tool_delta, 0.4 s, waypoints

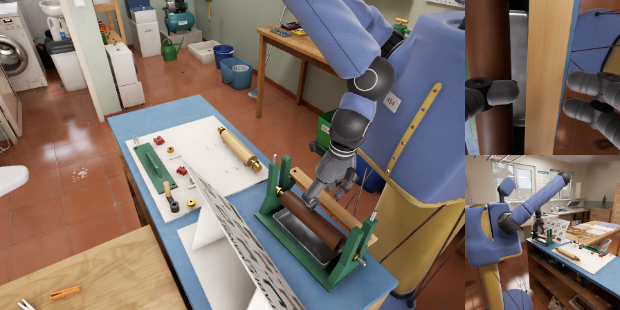R 252 598 557, 0 100 10, 83 -5 55, 45, tips 0 -35 159, 15 33 160, -15 33 160. Base. Camera 1595, 0 62 78, 100 0 0

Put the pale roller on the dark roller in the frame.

R511507383507492500499t500500500i500500500m500500501 B500500500
